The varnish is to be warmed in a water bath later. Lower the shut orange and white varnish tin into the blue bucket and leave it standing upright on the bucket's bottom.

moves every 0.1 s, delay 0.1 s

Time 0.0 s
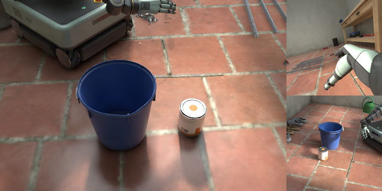C546 R522663542555555562583465457096t515488623i521606624m504606625r487607622e457634536

hold
Rt500499499i500502499
Rt500492497i500509496m500505498r500503499
Rt499485492i500515491m500514492r500509495
Rt501480487i500522485m500517489r500516490
Rt501483486m500515487r500517488
Rt499490491i500510491m500509492
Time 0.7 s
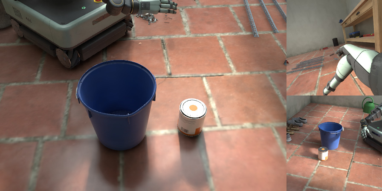C546 R522663542555555562583465457096t515475616i521619617m504618619r487615617e457634536

Rt500495495i500505495m500508493r500507494
Rt500498497r500506495
Rt500499499
R501500497t500499499
R502500492r500501499
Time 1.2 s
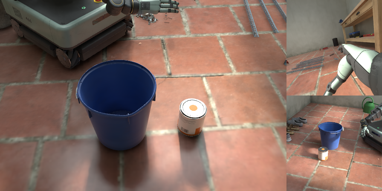C546 R522663542555555562583465457096t515464606i521630607m504630608r487630606e457634536

R504501482499503500500
R507501471497506501500
R510502459494512503500
R513502449491518506500
R514503443489524508500
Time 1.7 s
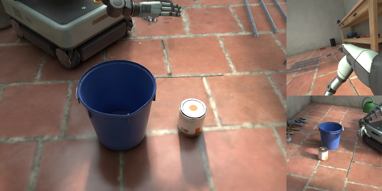C546 R524664533558558557581465453096t515463606i521630607m504630608r487631605e458634531

R515503440489527510500
R515504439491528511500
R516504439493528512500
R516504442496527512500
R515503447498525511500
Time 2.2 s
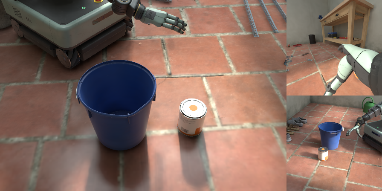C546 R531666506564573525564468430096t515463606i521630607m504630608r487631605e465629527

R513503452500522511500
R513502458501519510500
R512502462502517510500
R511502464502516509500
R511504462504517510500
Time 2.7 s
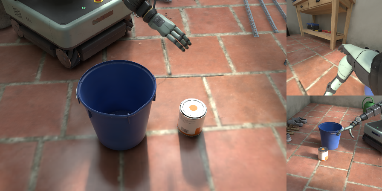C546 R536669484555583506543478413096t515463606i521630607m504630608r487631605e478625520

R513506455506520513500
R514510448509523516500
R515512444511524518500
R515514444512524518500
R515516446514523518500
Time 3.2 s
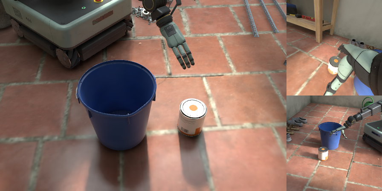C546 R542672465539592502518494402096t515463606i521630607m504630608r487631605e496622507

R514518447515522517500
R514520449515520516500
R513520452513517513500
R511519459509512510500
R509516467506507506500
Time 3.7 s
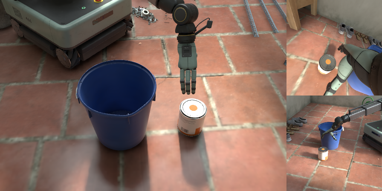C546 R547681442518597514485516403096t515463606i521630607m504630608r487631605e521622480

R506511477
R503507486
R501503493
hold
hold
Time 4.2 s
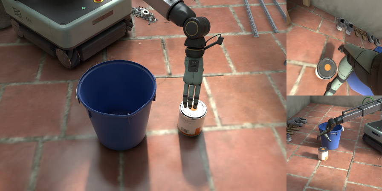C546 R549686432513597518478521405096t515463606i521630607m504630608r487631605e528625468

hold
Ri502496504r498496505
Rr499493506
Ri502490506r498488507
Ri502488506r498488506
Ri504495504r494487506
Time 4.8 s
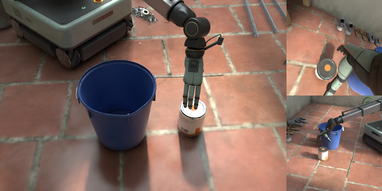C546 R549686432513597518478521405096t515463606i523625611m504630608r486624610e528625468

Ri504488505r495487505
Ri504487505r497487504
Rr500487503
Ri501487503r502487502
Ri499487502r502487502
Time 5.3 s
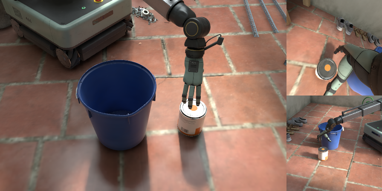C546 R550686432513597518478521405096t515463606i528607619m504630608r481604618e528625468

Ri499487502r502487501
Ri498488501r502488500
Ri498488500r502488500
R500500500i498488500r502488499
R501504500i499488499r501488498
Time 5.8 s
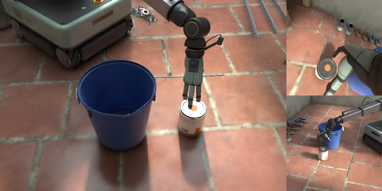C546 R550686432513597518478521405096t515463606i527587622m504630608r484584619e528625468

R501510500i499488498r501488498
R504521500i499488498r501488497
R506530500i498488497r502489496
R509538500i498489496r502489496
R508541500i498489496r502489495
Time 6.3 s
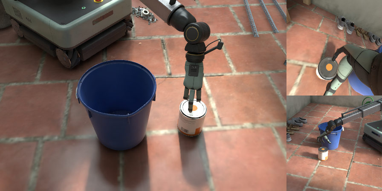C546 R551692432513597518478521405096t515463606i524569619m504630608r486565616e529631467

R505538500i498489495r501490495
R502532500i499490495r501490494
R501523502i499490494r501491494
R501517504i499491494r501491493
R501512505i499491493r501492493
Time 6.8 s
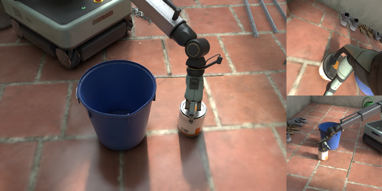C546 R553708432513597518478521405096t515463606i522552612m504630608r488549607e532645467

R501510505i499491493r502492493
R501509505i499492493r501494494
Ri500494494r501497497
Ri500497497
Ri500498498
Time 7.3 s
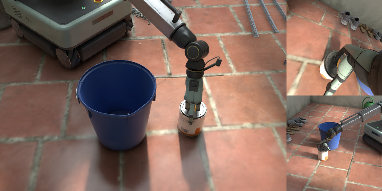C546 R553710433513598517478520404096t515463606i520539601m504630608r490538595e532648468

hold
R500503502
R500499501
R500496499
R500495499
Rr500499498
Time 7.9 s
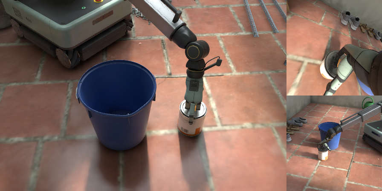C546 R553710433513598518478520405096t515463606i520537599m504630608r491538596e532647468

hold
hold
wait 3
R499499499
hold
hold
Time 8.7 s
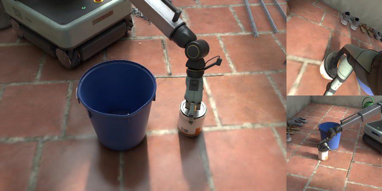C546 R553709433513597518478521405096t515463606i520537599m504630608r491537594e532646468

R500499500
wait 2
Ri498494491r500495492
hold
Ri499494491r500495491
Ri500497493r500496491
Ri500499495r501496491
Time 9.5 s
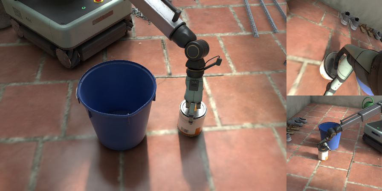C546 R553709433513597518478521405096t515463606i519531590m504630608r491532586e532646468

Ri500500496r501497491
Ri500501496r501498491
Rr500499493
Ri500501496r500500494
Ri500501496r500501496
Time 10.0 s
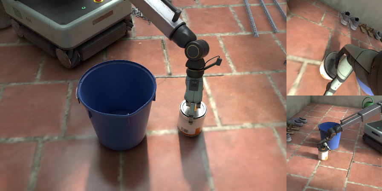C546 R553709433513597518478521405096t515463606i519530582m504630608r492528572e532646468

Rr500502496
Ri500501496
Ri500501497r499502497
Ri500501497r499502497
R500502501i501502497
R501504502i501502497r500502497
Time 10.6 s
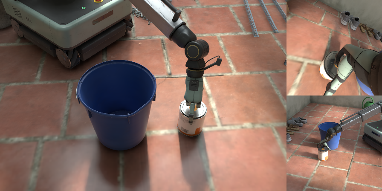C546 R553709433513597518478521405096t515463606i519532576m504630608r491531565e532646468

R501506503i500502497r500502497
R501505502i500502497r500503498
R500504501i500502497r500503498
Ri500502497r500503498
Ri500502497r500503498
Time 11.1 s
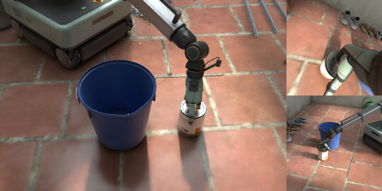C546 R553712434513597518478521405096t515463606i520536570m504630608r491535561e532648468

Ri500502497r499502498
Ri501502497
Rt493502502i501502497
Rt486512509i501502498
Rt488521513i500502498
Rt488516508i500502498
Rt496522508
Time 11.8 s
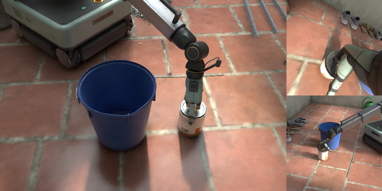C546 R553712434513597518478521405096t504473614i521540565m504630608r490537559e532648468

Rt500533508i500501499
Rt503533508
Rt504532504
Rt507530500
Rt511530499
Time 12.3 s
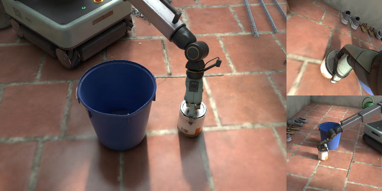C546 R553712434513597518478521405061t501510626i520542563m504630608r490537559e532648469

R500500499t512528497
Rt511527496
Rt509526495
Rt507525495
Rt506524494
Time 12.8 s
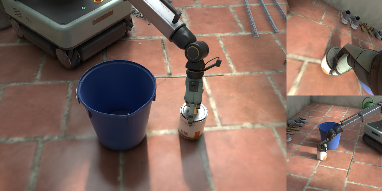C546 R553712434514597518478521405048t513528627i520542563m503639603r490537559e532648469

Rt504524494
Rt503524494
hold
hold
hold
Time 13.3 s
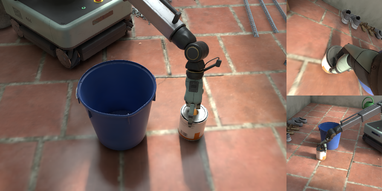C546 R553712434514597519478522405044t516532627i520542563m502642601r490537559e532648468

hold
hold
hold
hold
R500497500
R500495500
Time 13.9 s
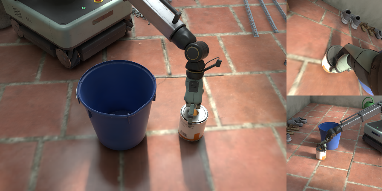C546 R553711434514597519478521405043t517534627i520542563m502644600r490537559e532648468

R500491500
R500488500
hold
hold
R500493499
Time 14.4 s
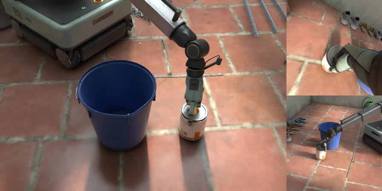C546 R553709434514597519478522405043t518534627i520542563m502643600r490537559e532646468

hold
hold
hold
R500497500498500501500
R500495500
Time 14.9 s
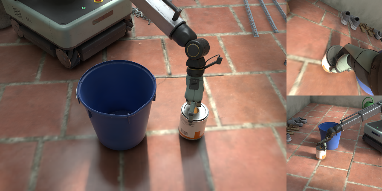C546 R553708434514597519478521405043t518534627i520542563m502643600r490537559e532645468

R500492500
R499484500
R499475500
R499463500
R498452499
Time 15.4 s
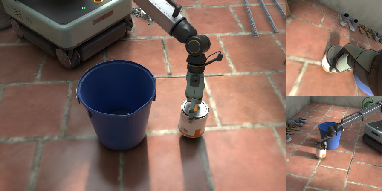C546 R553703434513597518478521405043t518534627i520542563m502643600r490537559e532642469

R496442499499501500500
R493435499500502500500
R492431499500503500500
R492429498500504500500
R492428498499505500500
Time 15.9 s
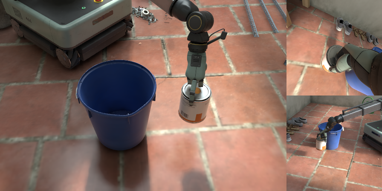C546 R551678433514597518476521405043t518534627i520542563m502643600r490537559e530621469

R491428498499506500500
R489429498500507501500
R486430498500507501500
R476437497500506500500
R462447495500506500500
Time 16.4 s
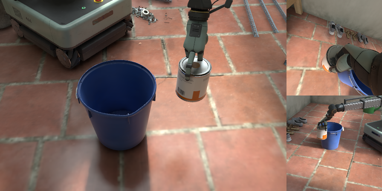C546 R546648433516597518467522408043t518534627i520542563m502643600r490537559e527594468

R448463493500506500500
R438478492500507500500
R433490494500507500500
R431496495500507501500
R431498495499506501500
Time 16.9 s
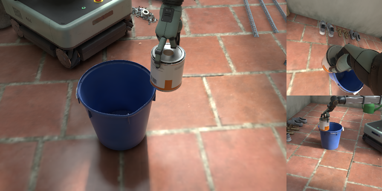C546 R522636430519597517458524412043t518534627i520542563m502643600r490537559e508581467

R431498496499506501500
R433497497499505500500
R438497499500504501500
R446497500
R455497500499501501500
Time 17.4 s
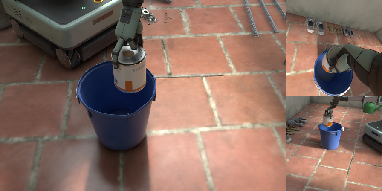C546 R493636429520597516451524416043t518534627i520542563m502644600r490537559e483581467

R466497500499501501500
R477497500
R487497500
hold
hold
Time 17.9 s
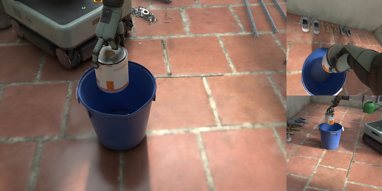C546 R481636429520597516450524417043t518534627i520542563m502644600r490537559e470581468

hold
R500501500
R499506500
R499515501
R498524502
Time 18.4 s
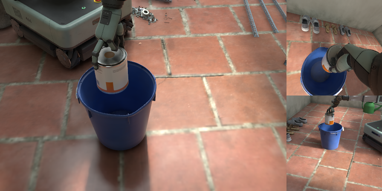C546 R481638429520597516451524417043t518534627i520542563m502644600r490537559e470582468

R496535503
R495544505
R494552505
R494557505
R496560504
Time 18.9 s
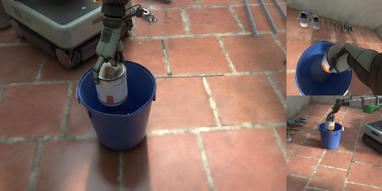C546 R479657430520597516451524417043t518534627i520542563m502644600r490537559e469597469

R498560502
R499560501
R499560500
R499558500
R500555500
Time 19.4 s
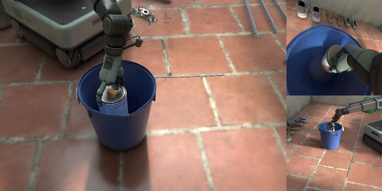C546 R478685431520597516451524417043t518534627i520542563m502644600r490537559e468621470

R500547500
R500539500
R500529500
R499522500
R500515500
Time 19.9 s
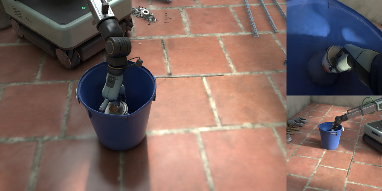C546 R478705431520597516450524417043t518534627i520542563m502644600r490537559e468639469

R499511500
R500508500
R500505500
R500502500
hold
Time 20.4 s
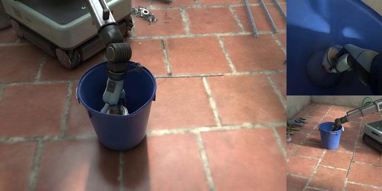C546 R478710431520597516450524417043t518534627i520542563m502644600r490537559e468645469

hold
R499499498t495497499m502490506
R498499497t493496500m502490507
R498499496t492495499
R497499496t495502499
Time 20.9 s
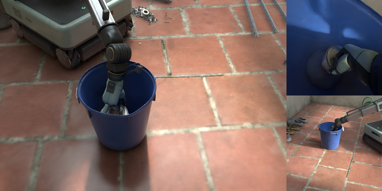C546 R478710430520597516450524416048t514528627i520542563m503640602r490537559e468645468

Rt497507498
R498499498t499513498m500495503
hold
hold
R500499499t500493499m500499500
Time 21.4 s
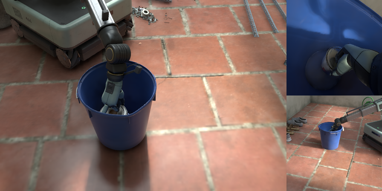C546 R477710430519597515450523416049t511526627i520542563m503639603r490537559e468645468

Rt499488500
Rt499487500m500499501
R500501500501500499500t499488499
Rt498488499
Rt498488498
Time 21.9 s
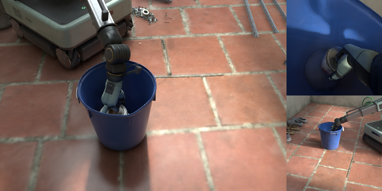C546 R477710429520597516450524416063t509512626i520542563m503639603r490537559e468645467

Rt498488498
Rt498488497
Rt499491497
Rt499494498
hold
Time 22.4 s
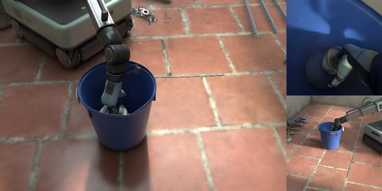C546 R477711429520597516450524417080t507495623i520542563m503639603r490537559e467645467

Rt499497499
hold
Rt500497499
Rt500498500
R501500501
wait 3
R500496500
R499491499
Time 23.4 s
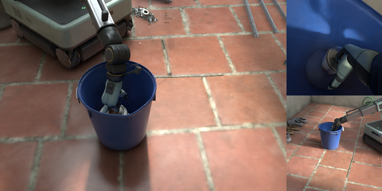C546 R477711429520597516450524417085t506491622i520542563m503639603r490537559e467645467

R499482498
R499473498
R499461499
R499452500t500502500
R500442500499500500500t501506501
